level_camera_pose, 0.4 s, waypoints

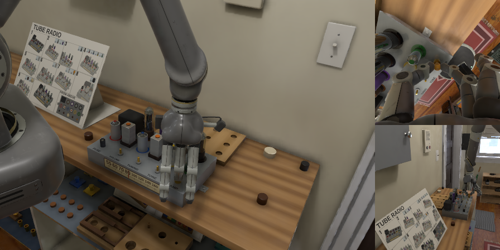R 16 521 625, 0 100 -5, -3 -5 -100, 12, tips 0 -19 175, 30 95 176, 0 16 177, -30 96 176. Base. Camera 610, 4 52 85, 100 -7 0
R504630406500600495497495400012t500500500i500500500m500500500r500500500 B500500500

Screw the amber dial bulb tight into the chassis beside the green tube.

R504630406501600495519495402016t500498500i500503498m500502500r500501500
